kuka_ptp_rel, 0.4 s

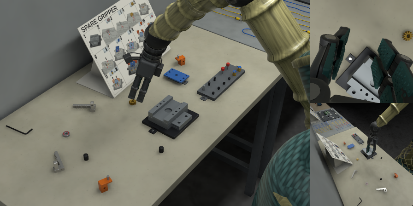R joints 145 -11 -12 105 46 -37 -67, 784 -200 165, 22 17 -96, 48 -87 -5, 45. Torso joints 613. Base. Camera -110 747 1164, 51 -59 -63, -75 -66 0

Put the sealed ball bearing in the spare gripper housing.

PTP_REL {A1 -7.02, A2 -0.65, A3 5.34, A4 -8.81, A5 2.17, A6 2.65, A7 -3.14}
GRIP(44.1)
